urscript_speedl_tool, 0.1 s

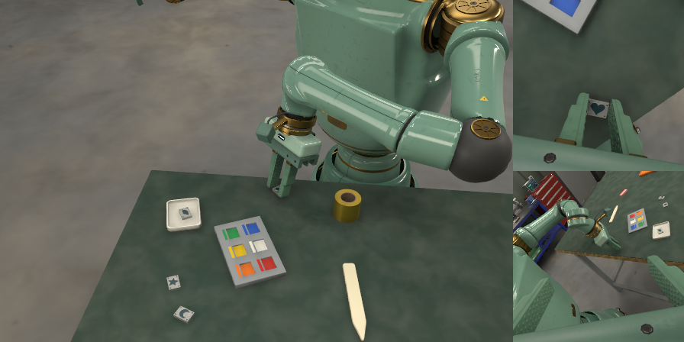R -191 309 1000, 59 40 -71, -81 36 -47, 110. L 33 599 715, -21 97 -15, -58 0 81, 24. Camera 1457, -1 62 79, 100 1 0

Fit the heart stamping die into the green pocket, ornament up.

speedl(in_tool([0.000, 0.000, 0.000, 0.00, 0.00, 0.00]), a=5) # right
rq_move(0) # right
speedl(in_tool([0.021, 0.000, -0.061, 0.00, 0.00, 0.00]), a=5) # left
rq_move(210) # left
